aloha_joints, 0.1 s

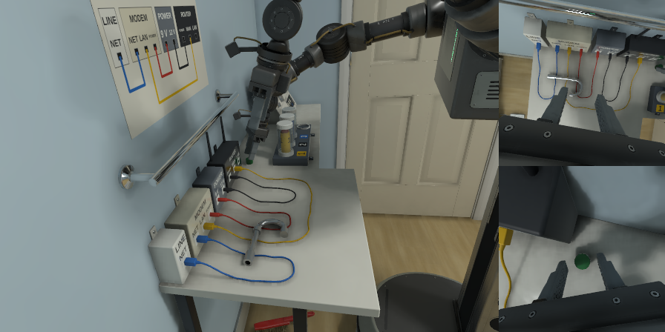R joints 83 -1 -126 42 -37 14 -70, 721 -61 39, 29 23 -93, 62 -79 0, 48. L joints 126 43 -118 122 -72 2 -8, 516 301 313, 32 3 -95, 9 -100 0, 46. Torso joints 780. Camera 258 899 528, 39 -80 -45, -92 -39 -10
[2.205, 0.748, -2.056, 2.137, -1.249, 0.037, -0.140, 0.42, 1.448, -0.020, -2.195, 0.736, -0.654, 0.244, -1.228, 0.44, 0.780]

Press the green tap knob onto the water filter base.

[2.206, 0.748, -2.056, 2.139, -1.249, 0.037, -0.139, 0.42, 1.403, -0.046, -2.213, 0.663, -0.629, 0.262, -1.243, 0.44, 0.780]
